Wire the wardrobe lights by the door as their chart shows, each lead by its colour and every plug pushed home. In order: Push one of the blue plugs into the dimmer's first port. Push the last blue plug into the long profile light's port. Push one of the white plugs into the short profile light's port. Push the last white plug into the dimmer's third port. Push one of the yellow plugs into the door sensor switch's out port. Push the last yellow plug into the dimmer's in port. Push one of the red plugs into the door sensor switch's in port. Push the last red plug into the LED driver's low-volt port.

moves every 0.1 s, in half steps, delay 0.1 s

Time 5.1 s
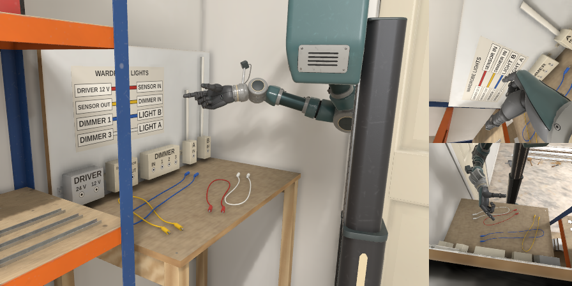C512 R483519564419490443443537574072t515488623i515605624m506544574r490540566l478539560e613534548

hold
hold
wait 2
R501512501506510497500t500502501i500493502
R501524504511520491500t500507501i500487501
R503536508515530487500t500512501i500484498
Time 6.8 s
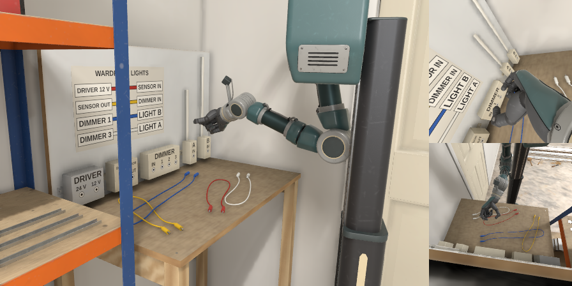C512 R484555577416547527539519590022t516518607i517568608m506543574r490540566l478539560e583551499

R496564521492554465500t501505499i501497499e423512537
R496564521490554468500t501509497i502489495m500500498r500501498l501500498e419510555
R496564521487554468500t501500500i500500501m500500501r500501500l501500500e413506566
R496566521483556469500t500502501i499503501m500500501e406498574
R495568523478556471500t500500501r500500501l500500501e401488574
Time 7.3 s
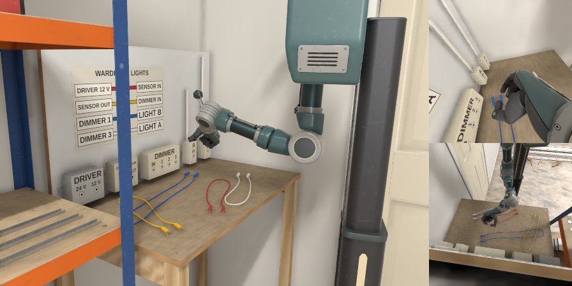C512 R484571583449569552577510563011t517526605i518562606m506543573r490541566l479539559e561553513

R496566524476554476500e396480555
R498564523476552479500t500501500e394472534
R499560516476546482500
R499556513479538488500
R500550508484524493500
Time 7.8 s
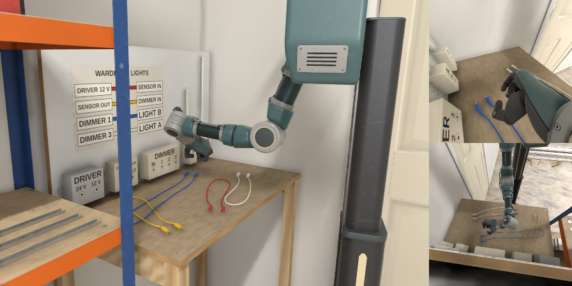C512 R484590589491586550598501517013t517527606i517567608m506543574r490540566l479539560e536546523

R501544504490514496500
R504526499
R503508497
hold
hold
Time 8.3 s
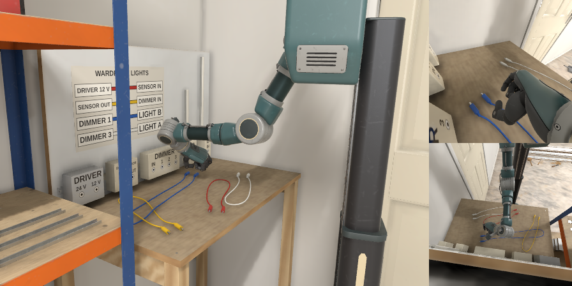C512 R485597590495589546599500511013t517527606i517567608m506543574r490540566l479539560e532544525

hold
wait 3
R500504508500502500500
R499512521500504500500
R498520531501506501500
R498526531501506501500
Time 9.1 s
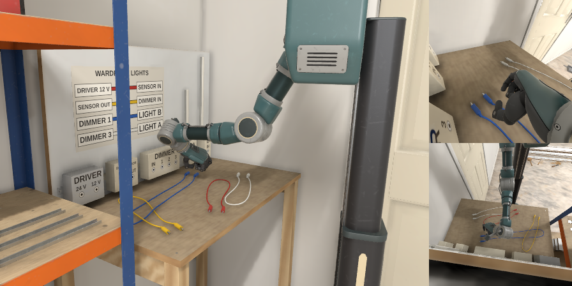C512 R484598593496589546600500509013t517527606i517567608m506543574r490540566l479539560e530542528

R498526525
R499526518500504500500
R500522508
R501518501
R507510498
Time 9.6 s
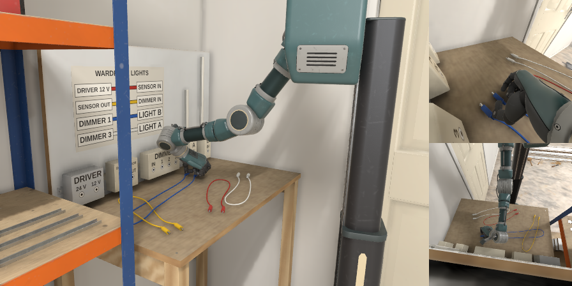C512 R483606599498588547600500506013t517527606i517567608m506543574r490540566l479539560e525538533

R513502498
R516500498
R516502498
R510504498
R504508499
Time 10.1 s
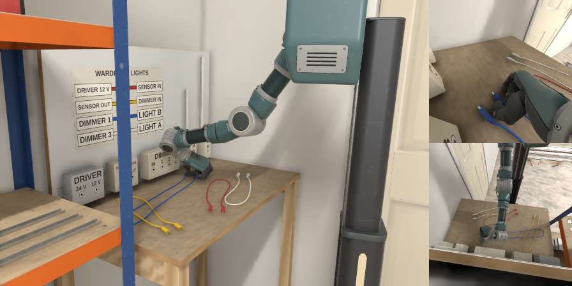C512 R486607599497588547600500506013t517527606i517567608m506543574r490540566l479539560e528540533

R500510497
R499506499
R499504499i500499500
hold
Rt500499501
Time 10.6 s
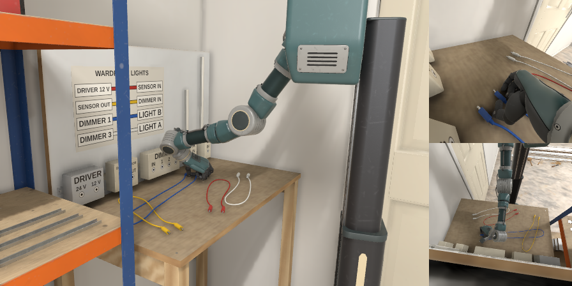C512 R486608599497588547600500506012t517528606i517567607m506543574r490540566l479539560e526539534

Ri500499501
Rt500501501i500498501
Rt500504501i500496501
Ri500495500
hold
Rt500502500i501495500
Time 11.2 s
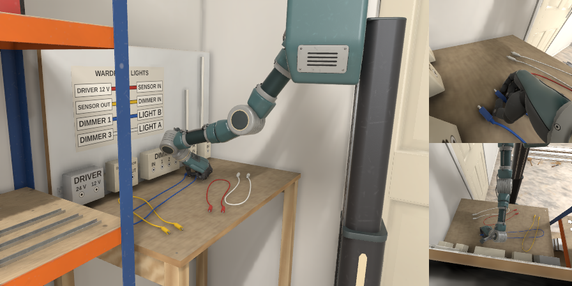C512 R486608599497588547600500506006t518532606i518563607m506543574r490540566l479539560e526538534

Ri501495500
Rt500502500
Rt499503500i500495500
Rt499500500i500499500l500500499
Rt500502499i500498499m500500497r500500497l500500497
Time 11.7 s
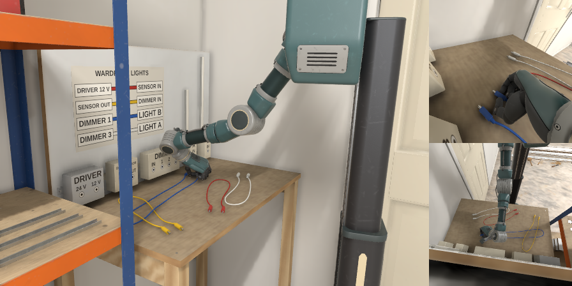C512 R486608599497588547600500506002t518533606i518558608m506543574r490540566l479539560e526538534

Rl501500497
Rt500503499i500497499m500500497r500500497
Rt500503499m500500497r500500497l501501497
hold
Rt500503499m500500497r500500497
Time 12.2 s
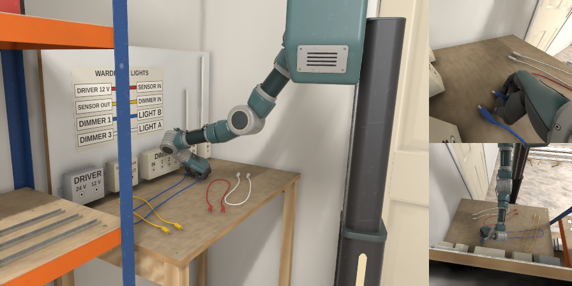C512 R486608599497588547600500506001t518534605i519558607m506543569r490540561l479540555e526539534

R501500496t500504499i501496499m500500497r500500497l500500498
R503488497t500507498i501494498m500500497l500500498
R503470497t500507497i501493497m500500497r500501497l500500498
R501446496501496501500i501494497m500500497l500501498
R497434489501490501500t501503499i501496499
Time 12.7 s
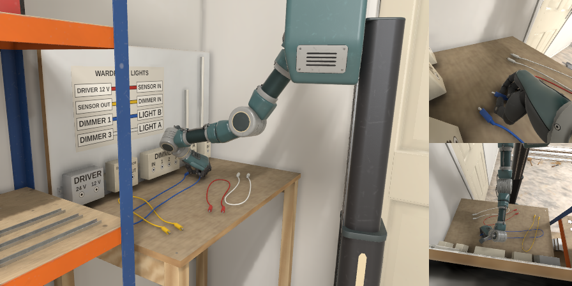C512 R486603599497588547600500507000t517535605i519557607m506543565r490541558l479540552e529541532

R488436475499474504500m500501498r500501499
R477444461499456507500i501495498
R472462451497444509500t501505498r499501499
R470480448496440510500t501506497i501494496r499501499l500501499e566528475
R467494451493438510500i501493496e569522500
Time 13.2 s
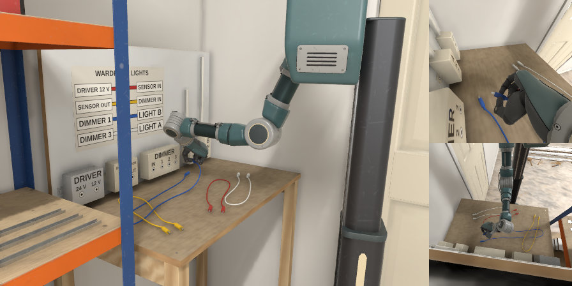C512 R479591590474589539590507543001t518535606i519557608m506544563r490542557l478541551e543548523

R465500455493438507500i501494497m500501499r500501499e571516533
R465506458493442507500t501505498i501495497e564508554
R467510462492448506500e550500563
R467514471493458504500t501506497i501494496e532494559
R467516479494466503500t501507497i501493496e516490552
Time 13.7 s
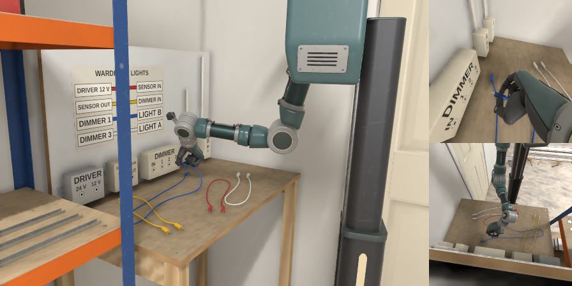C512 R468593578455588514556516581001t518535606i519557608m506545562r490543556l478542551e557550534

R470520493496478501500e499490533
R479520505i501492496e488492516
R487512504499498501500i501493497
R496504501t501504499i500496498
Rt501503499m500499501r500500501l500499501
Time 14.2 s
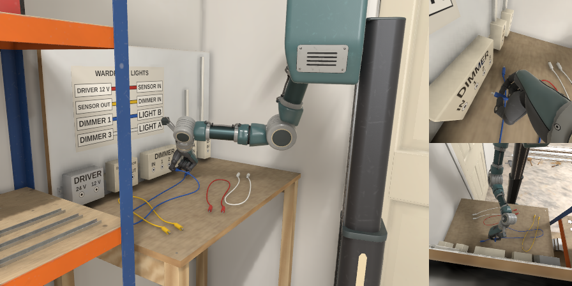C512 R464597579454588509550518585001t517535606i519557608m506545562r490543556l478542551e555548539

Rm500499502l501499501
hold
R496498501500498500500r500500501l501500501
R483498512500496500500
R472496520500494500500
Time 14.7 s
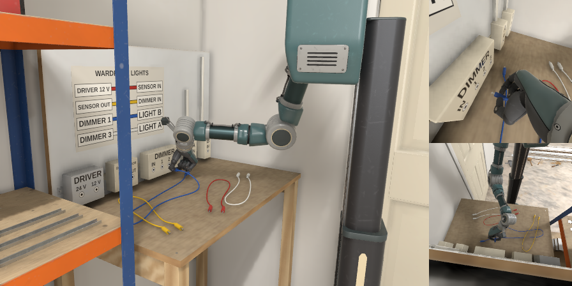C512 R462597581454588508549518585001t518535606i518557608m506544564r490543558l479541552e554548539

R471496519
R476498513
R482498507
R487496507
R490498504
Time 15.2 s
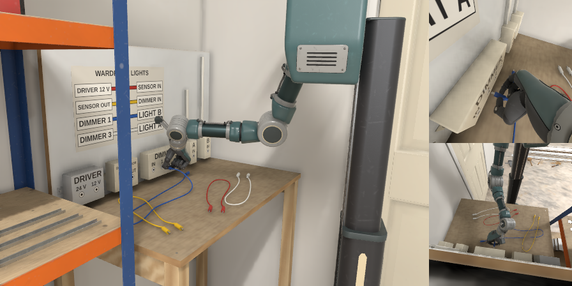C512 R456597584454588507548518586001t518535606i518557608m506544564r490543558l479541552e548546541

R492498503
R493498502501502501500
R494498500
Rm500500501
R497498500t502505499i501495497
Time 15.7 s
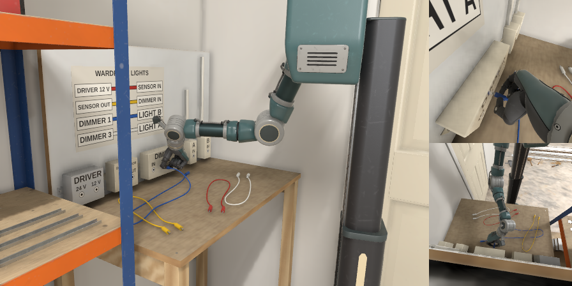C512 R455597585454588508549518586001t517535606i518557608m506544564r490543558l479541552e546545541

Ri501494496m500500499r500500499l500500499
Rt502506498
Rt502507497i502493496m500501498
Rt502513493i503488492m500500501
R499496499500502500500t504522487i505480485r500500501l500500501
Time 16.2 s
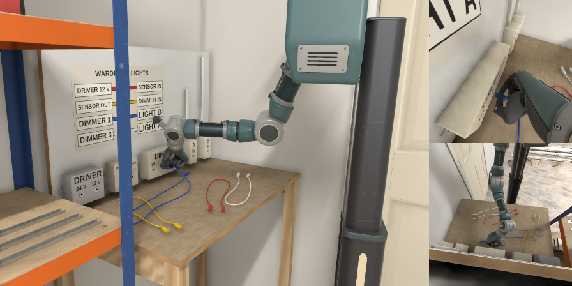C512 R455597585454588508549518586000t518536606i519557608m506545563r490543557l478541551e546545541

R496496499t504527481i506475479m500500501r499500500
R492496500501504499500m500500499r500500499l501500500
R489496503501506499500i507474478l500500499
R485496504501508501500t505526481r500501499
R480496506500510503500
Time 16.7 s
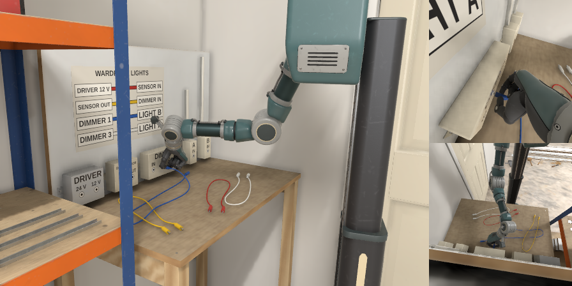C512 R453597585455588511553517583000t517537606i518557608m506544563r490543556l478541551e543544540

R479496507500510500500e469484509
R482494507501508501500e475484515
R483494509501504501500t505526480m500501499e483490512
hold
R485496507
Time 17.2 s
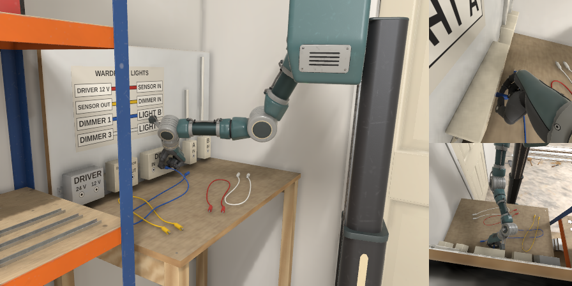C512 R452597586456589513558517580000t515538605i518558608m506545563r490543556l478541551e539543542

R485496507
hold
R490496504501496501500
R499496501501490501500
R506496497500486500500
R506496497500490500500
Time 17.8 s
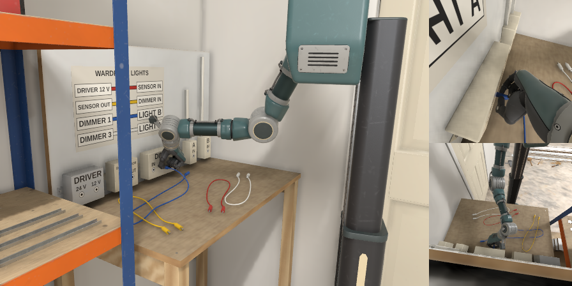C512 R452597586455588510552517583000t516538606i518558608m506545562r490543556l478541551e542544542

R504496496
R504496496t505523483i506475481r500500499
Rt504521485i505477483l501501499
Rt505523483i506475481
Rt505525480i506473478
Rt503516490i504483489
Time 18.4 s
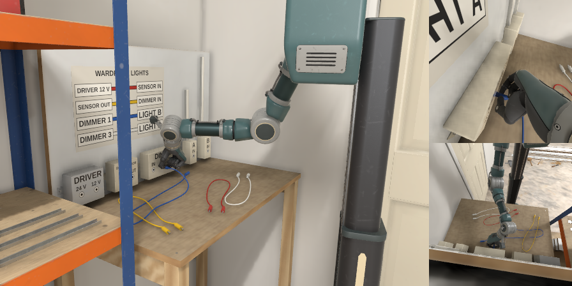C512 R453597586455589510552517584000t517538606i518558609m506545562r490543555l478542550e543544543

R499498499t500502499i500498499l500499501
R497498500t500499500i500501500
Rt500498500i500502500
Rt500498500i500502500
R501498499t500497500i500502500
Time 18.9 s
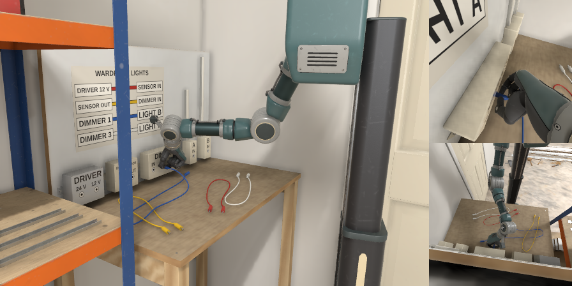C512 R453597586454588510552517584002t516536606i518560609m506545562r490543555l478541551e543544543

R506492494t500492500i499507499m500499504r500500503l500500501
R511480491m500499506r500499503l501498505
R521470487t501495500i499504499r500498507l500499504
R532462481m500500506r500499504l501499503
R538464475m500500505l501498503
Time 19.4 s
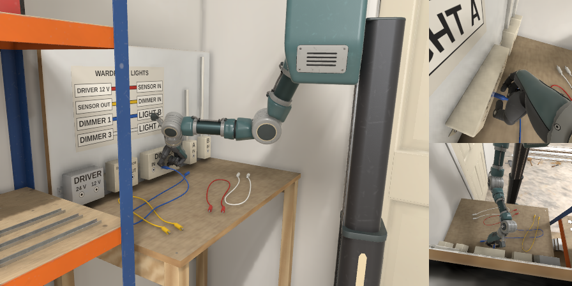C512 R455592584454588510552517584012t517528606i517566608m506544568r490541561l478540555e547545542

R536468474m500499505r500498503l501499503
R528480480r500498504l501499503
R515490490m500500502
Rr500500502l500500501
Rl500501501
